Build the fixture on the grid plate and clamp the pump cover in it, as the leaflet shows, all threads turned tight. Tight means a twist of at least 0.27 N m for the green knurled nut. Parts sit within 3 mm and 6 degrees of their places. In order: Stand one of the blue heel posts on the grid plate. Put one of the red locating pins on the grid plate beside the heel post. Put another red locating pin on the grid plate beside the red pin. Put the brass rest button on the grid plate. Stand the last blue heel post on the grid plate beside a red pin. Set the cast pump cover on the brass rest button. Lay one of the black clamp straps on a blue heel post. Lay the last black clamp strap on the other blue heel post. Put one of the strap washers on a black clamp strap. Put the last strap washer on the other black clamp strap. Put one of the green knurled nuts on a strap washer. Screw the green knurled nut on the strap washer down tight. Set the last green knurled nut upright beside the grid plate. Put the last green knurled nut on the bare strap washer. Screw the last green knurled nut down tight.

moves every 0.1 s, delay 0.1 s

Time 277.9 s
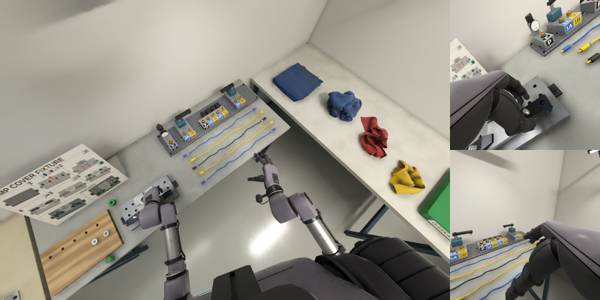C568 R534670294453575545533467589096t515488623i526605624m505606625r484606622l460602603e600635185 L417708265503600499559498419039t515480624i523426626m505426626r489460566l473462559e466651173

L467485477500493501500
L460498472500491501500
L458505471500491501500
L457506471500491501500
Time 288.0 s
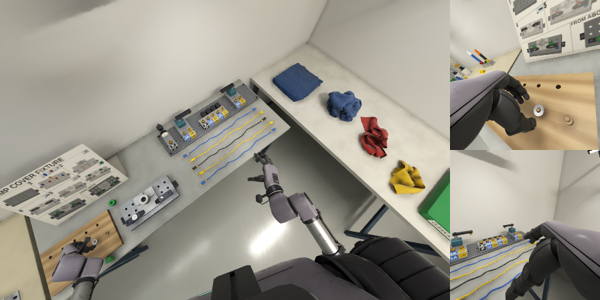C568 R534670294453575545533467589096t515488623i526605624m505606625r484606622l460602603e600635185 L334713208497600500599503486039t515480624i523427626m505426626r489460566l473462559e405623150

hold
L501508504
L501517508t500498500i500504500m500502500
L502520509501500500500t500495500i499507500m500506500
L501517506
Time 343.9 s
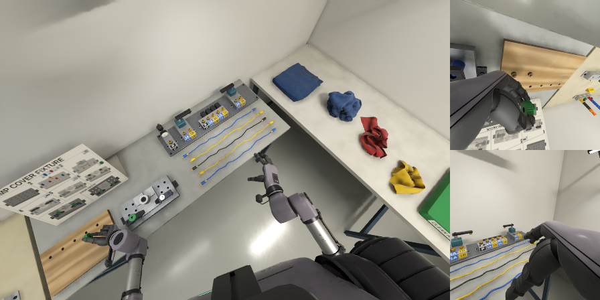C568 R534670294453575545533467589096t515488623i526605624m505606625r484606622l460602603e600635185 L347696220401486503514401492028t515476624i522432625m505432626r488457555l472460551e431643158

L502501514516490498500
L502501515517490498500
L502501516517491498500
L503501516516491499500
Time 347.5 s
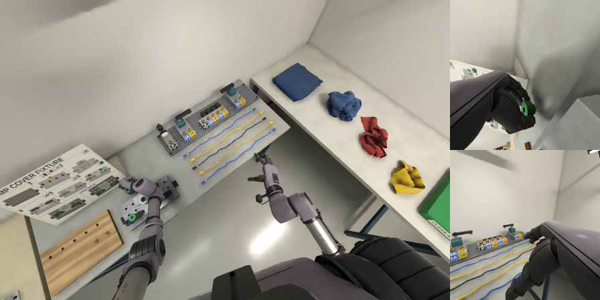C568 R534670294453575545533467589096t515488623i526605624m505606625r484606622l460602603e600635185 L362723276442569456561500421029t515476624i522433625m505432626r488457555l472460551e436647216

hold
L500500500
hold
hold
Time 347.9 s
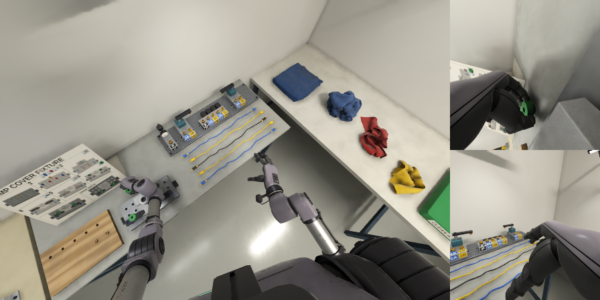C568 R534670294453575545533467589096t515488623i526605624m505606625r484606622l460602603e600635185 L362725276442569457561501420029t515476624i522433625m505432626r488457555l472460551e436647217

Lt501483496i499509498m500509497
Lt500494499i500503499m500503499
Lt500501500i500499500m500499500
hold
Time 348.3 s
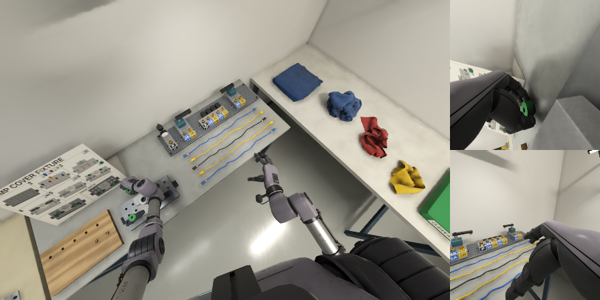C568 R534670294453575545533467589096t515488623i526605624m505606625r484606622l460602603e600635185 L362725276442569457561501420030t515477625i522432625m505432626r488457555l472460551e436647217

Li500499500m500499500
Lt500501500i500499500m500499500
Lt500502500i500497500m500497500
Lt500505500i501494500m500494500r500501503l500501502
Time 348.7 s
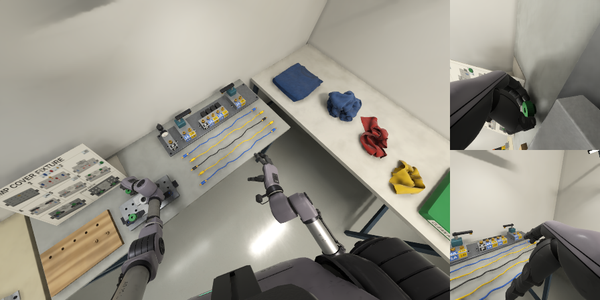C568 R534670294453575545533467589096t515488623i526605624m505606625r484606622l460602603e600635185 L362725276442569457561501420034t515479625i522430626m505430626r488457555l472460551e436647217

Lt500503500i500495500m500495500r500501505l501502505
Lt500501500r500501505l501502506
Lm500500499r500501505l500501505
Lr500501505l500500504
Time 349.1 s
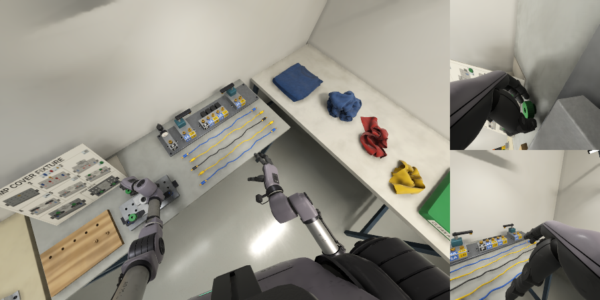C568 R534670294453575545533467589096t515488623i526605624m505606625r484606622l460602603e600635185 L362725276442569457561501420042t515482625i523425626m505425626r488458560l473462556e436647217

Lr500501505
hold
hold
L500491500
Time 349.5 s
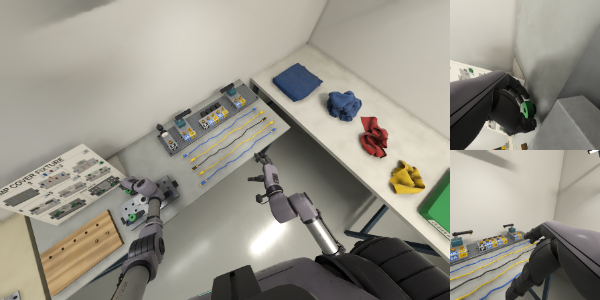C568 R534670294453575545533467589096t515488623i526605624m505606625r484606622l460602603e600635185 L362725276442569457561501420041t515481625i523425626m505425625r489460566l473462559e436647217

L500481500
L500471500
L500465500
L500468500
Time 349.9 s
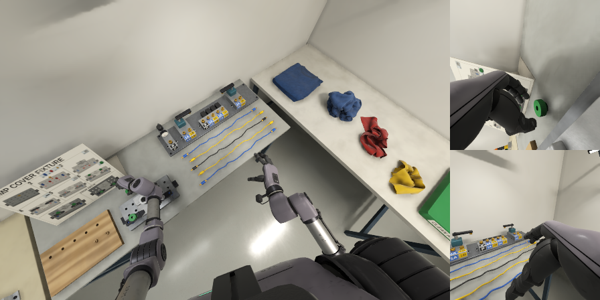C568 R534670294452575545533467589096t515488623i526605624m505606625r484606622l460602603e600635186 L362715276442570457560501420041t515481625i523425626m505425625r489460566l473462559e438649212

L500478500
L500488500
hold
hold
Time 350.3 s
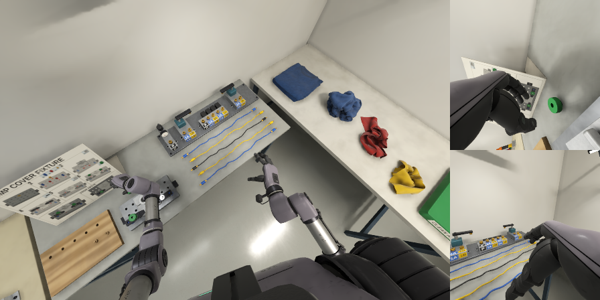C568 R534670294452575545533467589096t515488623i526605624m505606625r484606622l460602603e600635186 L362707276442569457560500420041t515481625i523425626m505425625r489460566l473462559e439650208

hold
B500499500
B503491500
B508477500
B513463500
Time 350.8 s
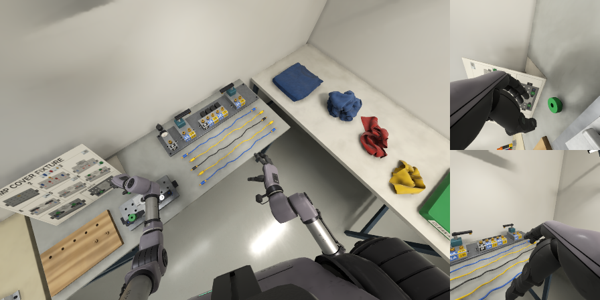C569 R532669294452575545533467589096t515488623i526605624m505606625r484606622l460602603e598635186 L360707276442569456561500421041t515481625i523425626m505425625r489460566l473462559e437650208

B515456500
B514461501
B510474501
hold
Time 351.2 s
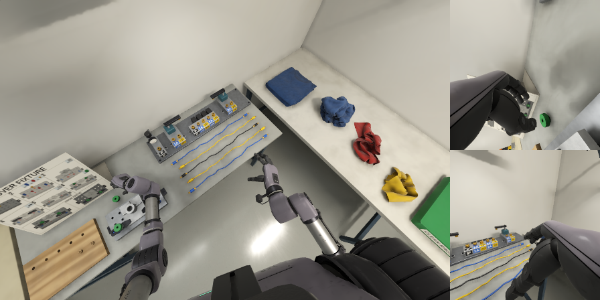C569 R531668292452575545532467589096t515488623i526605624m505606625r484606622l460602603e597633183 L360705273443569456561500421041t515481625i523425626m505425625r489460566l473462559e435648204

hold
hold
hold
hold
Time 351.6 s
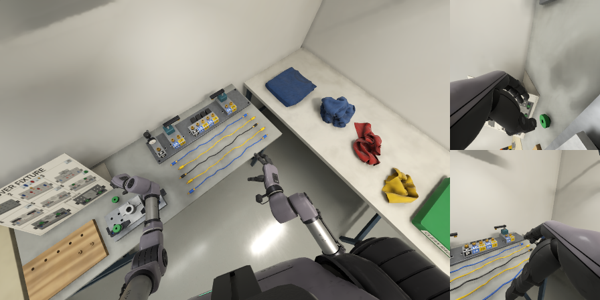C569 R531668295452575545532467589096t515488623i526605624m505606625r484606622l460602603e598633187 L360705276443569456561501421041t515481625i523425626m505425625r489460566l473462559e437648208

hold
L497500498503497498500
L494501496506494497500t500501500i500499500m500498500
L490501493508491495500t500504500i500496500m500495500
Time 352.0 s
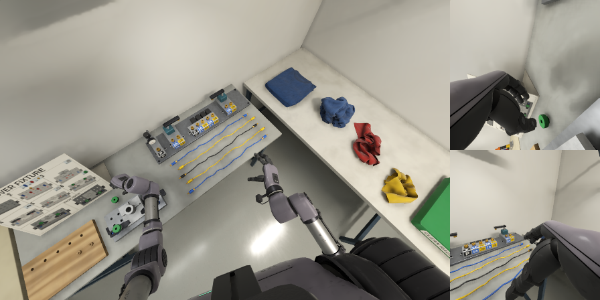C569 R535669297453575545533467589096t515488623i526605624m505606625r484606622l460602603e601634188 L363707278445572457563502422041t515481625i523425626m505425625r489460566l473462559e439650210

L488501490511489494500
L488501490512487493500i500497500
L488502489512487492500
L487502490512487493500
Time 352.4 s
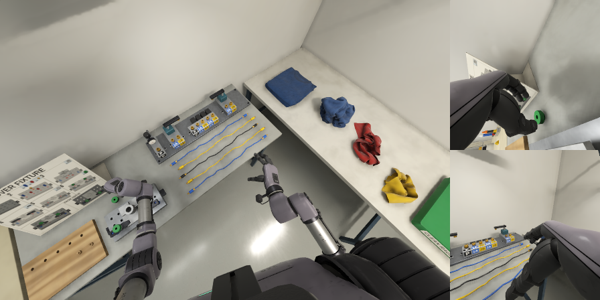C569 R535669296452575545533467589096t515488623i526605624m505606625r484606622l460602603e601634188 L358708274459583461575507435049t515485625i523421626m505421625r489460566l473462559e435649209

L487502489512487493500
L488502490513487493500
L488502490512488493500
L488503489512488493500
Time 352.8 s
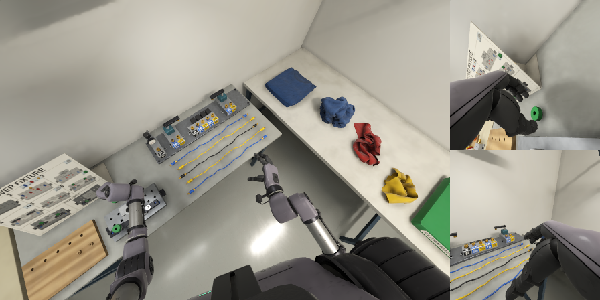C569 R535669297452575545533467589096t515488623i526605624m505606625r484606622l460602603e601634188 L353709270475593471587509452049t515485625i523421626m505420625r489460566l473462559e430648205

L488502489512487493500
L487502489512487493500
L487502489512487493500
L488502488512488493500
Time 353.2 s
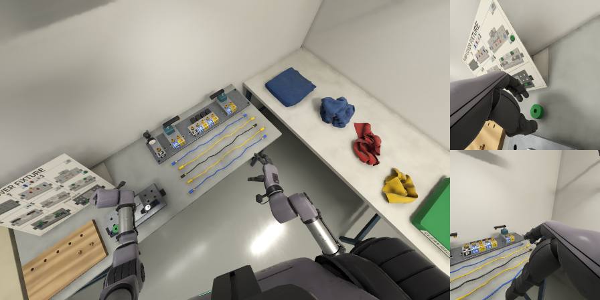C569 R535669297452575545533467589096t515488623i526605624m505606625r484606622l460602603e601634188 L349711266490598485595506471049t515485625i523421626m505420625r489460566l473462559e424646201

L489504489511489493500
L492510492508491495500
L496514496505495497500
L499511499
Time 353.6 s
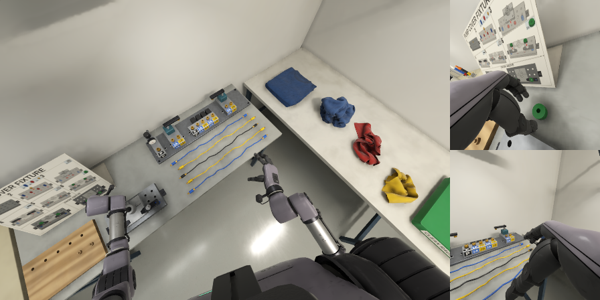C569 R535669297452575545533467589096t515488623i526605624m505606625r484606622l460602603e601634188 L345714263500600499599500486049t515485625i523421626m505420625r489460566l473462559e419644197

hold
hold
hold
hold
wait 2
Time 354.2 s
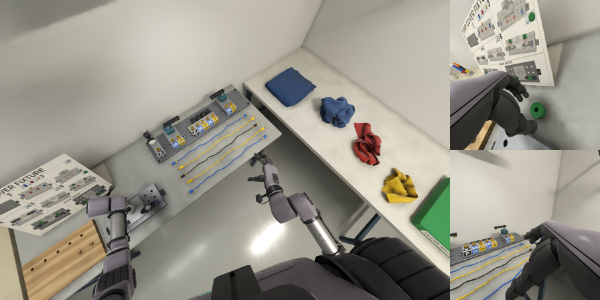C569 R535669297453575545533467589096t515488623i526605624m505606625r484606622l460602603e601634188 L345716262500600500599500486049t515485625i523421626m505420625r489460566l473462559e419644198

L500509503500499500500
L501517505t500497500i500502500m500501500
L502519507t500494500i500505500m500505500
L501517505500500501500i499505500
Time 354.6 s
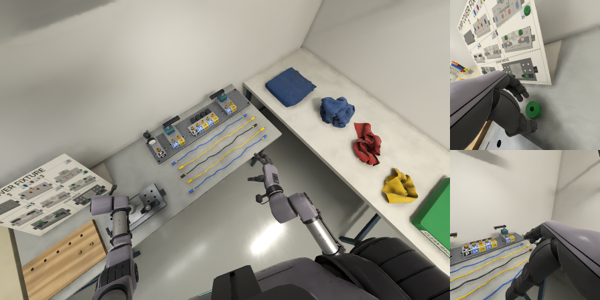C569 R535669297453575545533467589096t515488623i526605624m505606625r484606622l460602603e601635188 L345720264500600500599500487047t515484625i523422626m505421625r489460566l473462559e420644201

L500510503t500495500i499505500m500505500
Lt500496500i499506500m500505500
Lt500496500i499506500m500505500
Lt500496500i499506500m500505500
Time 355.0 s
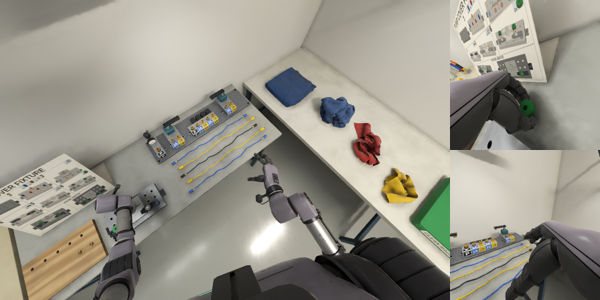C569 R535669296453575545533467589096t515488623i526605624m505606625r484606622l460602603e601634188 L345724265500600500599500487034t515478625i523429626m505428625r489460566l473462559e421644206

Lt500500499i500501500m500505500
Lm500505500
Lt500495499i500504499m500501500
Lt501484497i499509498m500503498r500500498l500500499
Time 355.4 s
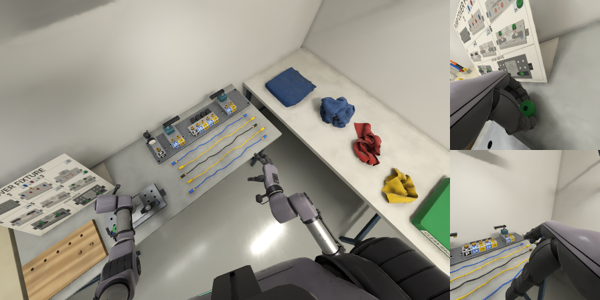C569 R535669296453575545533467589096t515488623i526605624m505606625r484606622l460602603e601634188 L345724265500600500599500487032t515479624i522431626m505432625r489460566l473462559e421644206

Lt501483497m500503498r500500497l500500497
Lt502483497i499509498m500506498
L500498500t502483496i499510498m500507498r500500497
L500489500t502483496r500500497l500500498
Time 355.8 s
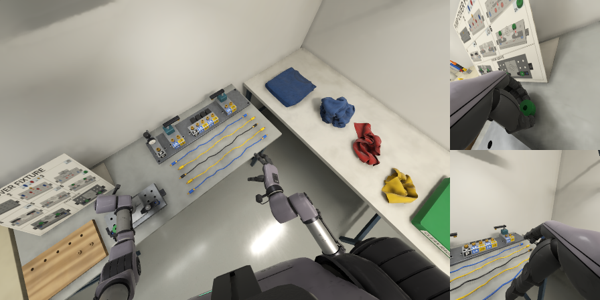C569 R535669297453575545533467589096t515488623i526605624m505606625r484606622l460602603e601634188 L345724265500600500599500487029t514476624i522432626m505431625r489460563l473462557e421644206

L500477500i499511497m500508497l500500498
L504464499500499500500t502482495r500500497l500500498
L512457498t503481495i499512497l500499498
L526463495500497500500t503478494i499513497m500509497r500499497l500499498
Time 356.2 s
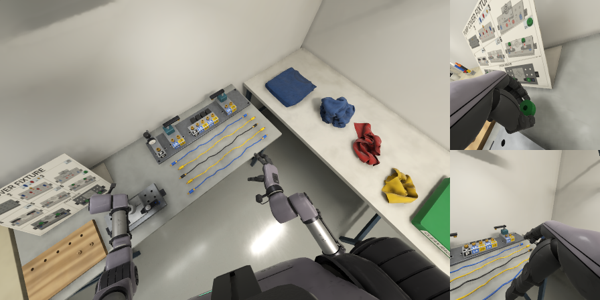C569 R535669297452575545533467589096t515488623i526605624m505606625r484606622l460602603e601634188 L347712265499600500599501488029t514476624i522432626m505432625r489459559l473462554e420645199

L539473493500495499500t503477493i499513496m500510496l500499498
L548483492500493499500i499514496r500499498l500499498
L550488491500493500500r500499499
L552490491500493500500r500499499l500499499
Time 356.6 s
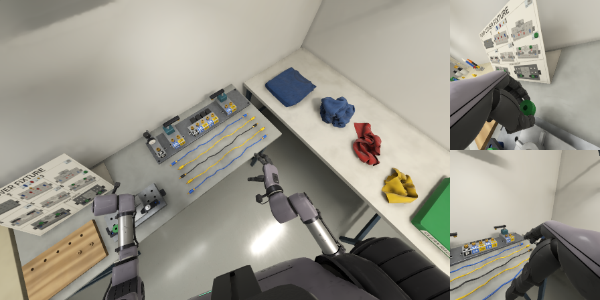C569 R535669297453575545533467589096t515488623i526605624m505606625r484606622l460602603e601634188 L363701262499600500600501495028t515475624i522432626m505432625r488458557l472461552e426647189

L553490491500493499500
L553490491499493499500
L551492491499493500500
L548498492500493500500
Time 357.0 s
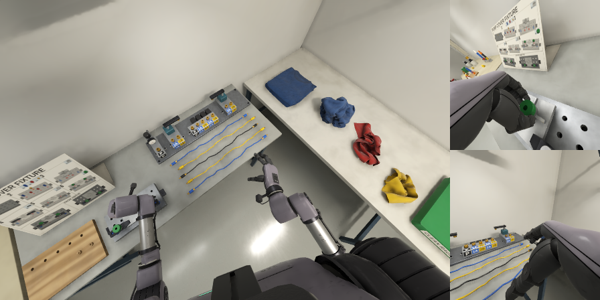C569 R535669297453575545533467589096t515488623i526605624m505606625r484606622l460602603e601635188 L385697257499600500600501505028t515475624i522432626m505432625r488458556l472460551e443651184

L542505493500494499500
L527514496500496499500
L510519499
L501513499
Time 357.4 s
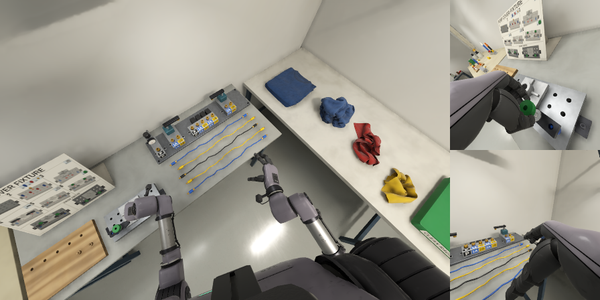C569 R536668295452575545532467589096t515488623i526605624m505606625r484606622l460602603e603633187 L401699252499600500599501514028t515475624i522432626m505432625r488458556l472460551e463651182

hold
L500500500
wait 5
L500500500
hold
hold
L500502500
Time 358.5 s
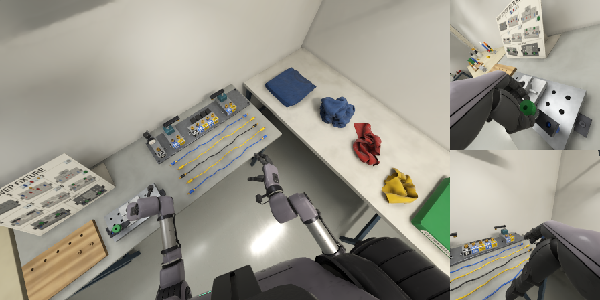C569 R535669297453575545533467589096t515488623i526605624m505606625r484606622l460602603e601634188 L400703255500600500599500513028t515475624i522432626m505432625r488458556l472460551e461652184

L499505500
L499505500
L499503500500503500500
L500501500500519500500
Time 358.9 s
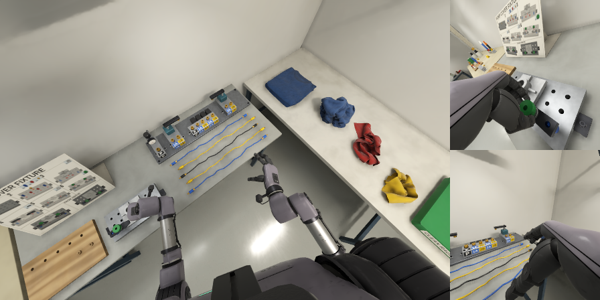C569 R535669297453575545533467589096t515488623i526605624m505606625r484606622l460602603e601634188 L400704255500600500599500512028t515476624i522432626m505432625r488458556l472460551e461652184

L500500500500537500500
L500500500500546500500t504477493m500509497
L500500500500547500500
L500500499500548500500
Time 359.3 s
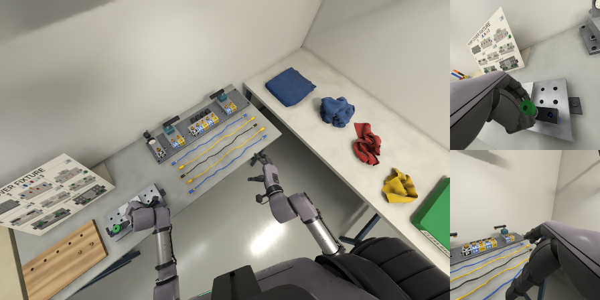C569 R535669296452575545533467589096t515488623i526605624m505606625r484606622l460602603e601634189 L400705255500600500592500460028t515476624i522433626m505433624r488458556l472460551e458651173

L500500499500544500500t502482495i499510497m500506498
L501500500501528500500t500494499i500504499m500502499
Lt499500500i500501500m500499500
Lt499501500i500499500
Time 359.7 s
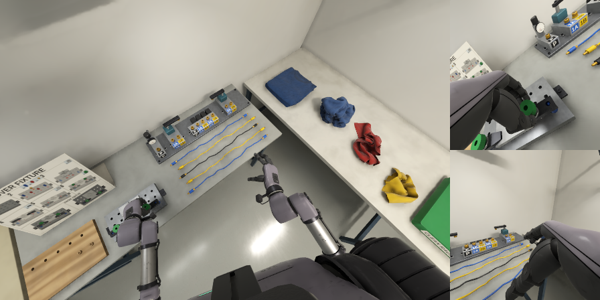C569 R531668295452575545532467589096t515488623i526605624m505606625r484606622l460602603e598633187 L397703252499600500561501421030t516476624i522432626m505432625r488458556l472460551e444645158

L500500500m500499500
Lt500501500i500499500m500499500
Lt500503500i500497500m500497500
Lt500506500i501492500m500493500r500501503l500501502
Lt500508499i501490499m500490500r500501505l501502505
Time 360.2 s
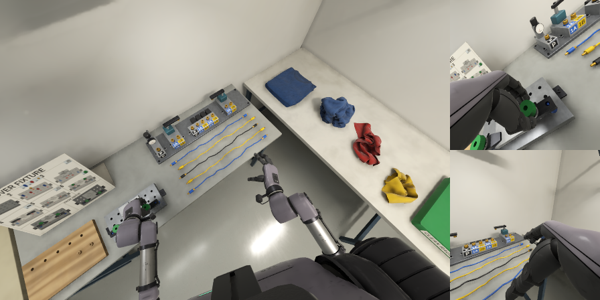C569 R535669297453575545533467589096t515488623i526605624m505606625r484606622l460602603e601634188 L400704254499600500561501420035t515480625i523429626m505429625r488458556l472460551e446646160

Lt500508500i501491500m500490501r500501505l501502506
Lt500505500m500494501r500501506l500501505
Li500498500m500498500r500501505l500500503
Lr500501504l500500502
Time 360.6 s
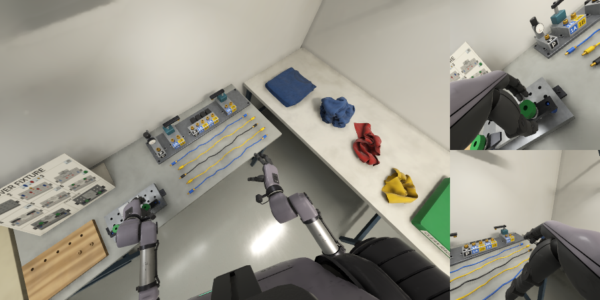C569 R535669297453575545533467589096t515488623i526605624m505606625r484606622l460602603e601634188 L400705254499600500561501421053t515487624i524419626m505419626r489459562l473462557e446646160

hold
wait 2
L487500505
L475501510499500500500
L474500512
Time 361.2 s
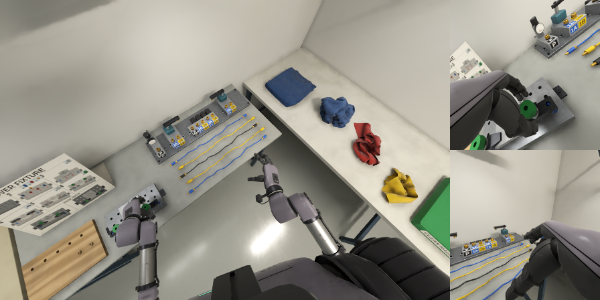C569 R535669296453575545533467589096t515488623i526605624m505606625r484606622l460602603e601634188 L399705255500600500561501421054t515488624i524419625m505419625r489460566l473462559e444646161

L483499513t500496500
L491499517t501491500
L498499520501500500500t503489500
L508499519t506488500
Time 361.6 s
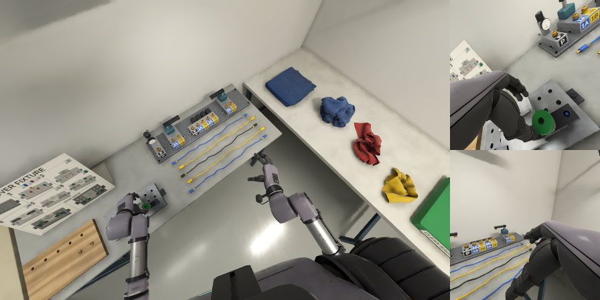C569 R532668294453575546533467589096t515488623i526605624m505606625r484606622l460602603e598633186 L387704258499600499560499420061t510495624i524419625m505419625r489460566l473462559e433645165

L515500514
L520501508t510497501
L521502499t508504501
L517502488t505507501
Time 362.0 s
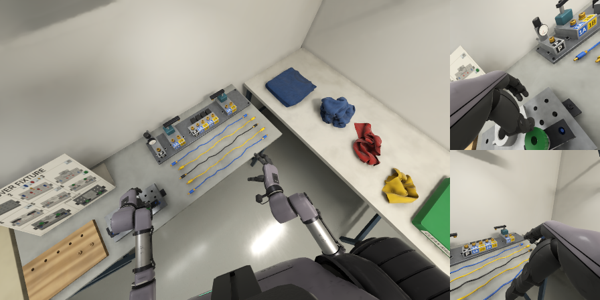C568 R535669297453575546533467589096t515488623i526605624m505606625r484606622l460602603e601635188 L394704266499600500560501420044t514478623i524419625m505419625r489460566l473462559e442649172

L511502483t502510501
L502502480t499512501
L494502480t496512501
L487502485t492510500
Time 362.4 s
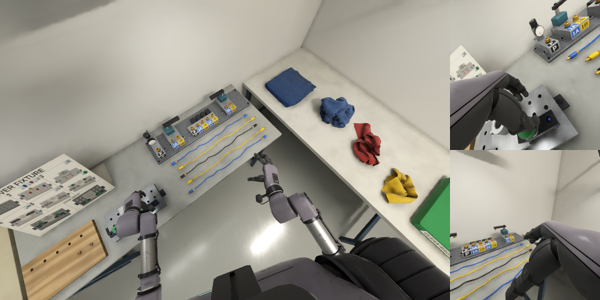C568 R535669297453575545533467589096t515488623i526605624m505606625r484606622l460602603e601635188 L399705261500600500561500421049t524483624i524419625m505419625r489460566l473462559e445648167

L482501492t490504500
L482499502
L484499510t493494500
L491499516t496491500
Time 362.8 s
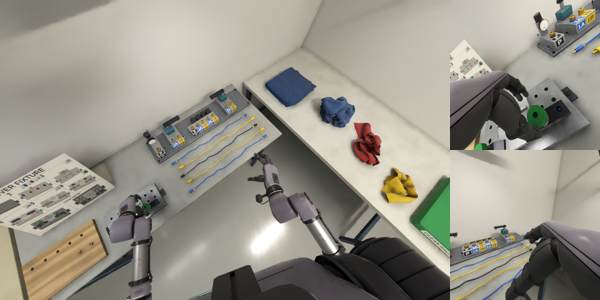C569 R532668294453575546533467589096t515488623i526605624m505606625r484606622l460602603e598633186 L389704255500600500560500420064t515498624i524419625m505419625r489460566l473462559e435644162

L499499519t499488500
L507499518t504488500
L514499515t508489500
L520501508t509494500
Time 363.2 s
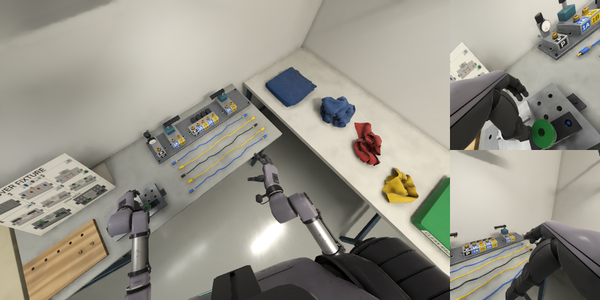C569 R531668295452575545532467589096t515488623i526605624m505606625r484606622l460602603e598633187 L387704261499600499560500420054t505488623i524419625m505419625r489460566l473462559e435646168

L522502498t509501501
L517503488t508506501
L511503482t505511502
L503504480t501514502
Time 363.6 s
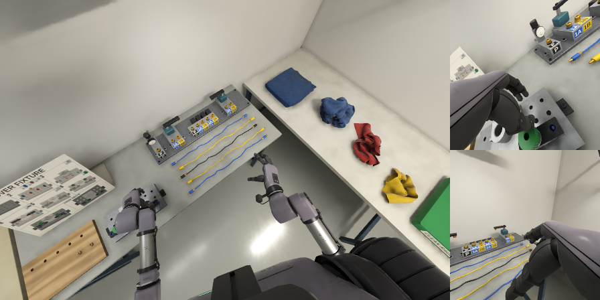C568 R535669297453575546533467589096t515488623i526605624m505606625r484606622l460602603e601635188 L397705265499600500560501420041t518475623i524419625m505419625r489460566l473462559e445649170

L496503479t496516502
L487502484t495515501
L481501490t489509500
L481500501t490501499
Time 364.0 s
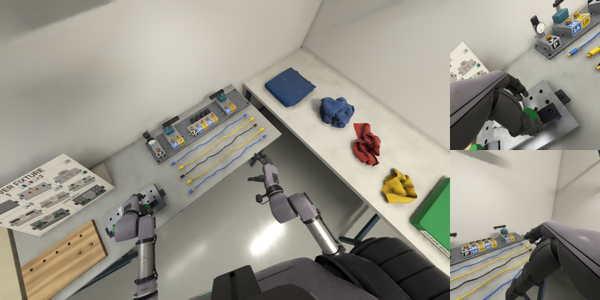C569 R536668295452575545532467589096t515488623i526605624m505606625r484606622l460602603e603633187 L398704255500600500562500421060t523494625i524419625m505419625r489460566l473462559e444646161

L485499510t493495500
L492500516t496492500
L499500518t500490500
L507499518t503487501
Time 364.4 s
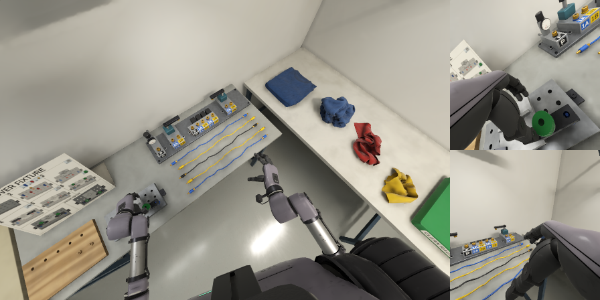C569 R531668295452575545532467589096t515488623i526605624m505606625r484606622l460602603e598633187 L387704258499600499561500421065t510499624i524419625m505419625r489460566l473462559e434645165

L514499515t508487501
L520501508t510491501
L523502499t510499501
L518503489t509505501
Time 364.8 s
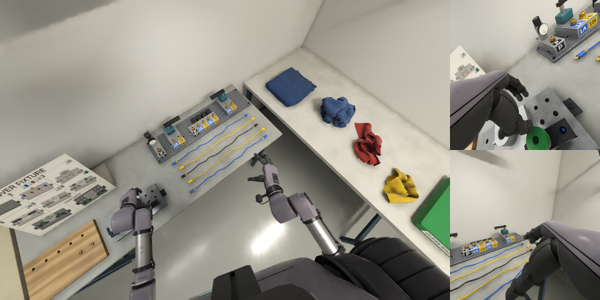C569 R535669297452575546533467589096t515488623i526605624m505606625r484606622l460602603e601635188 L394705266499600500560501420045t510479623i524419625m505419625r489460566l473462559e442649172

L511503483t506510501
L503503480t503514501
L496503479t497516501
L487502483t496515501
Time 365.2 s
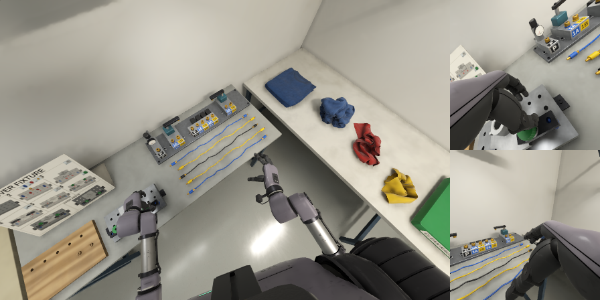C568 R535669297453575545533467589096t515488623i526605624m505606625r484606622l460602603e601635188 L398705261500600500561500420045t524479624i524419625m505419625r489460566l473462559e445648167

L481501490t489509500
L481500501t489501500
L485500510t493495500
L491499516t495491500
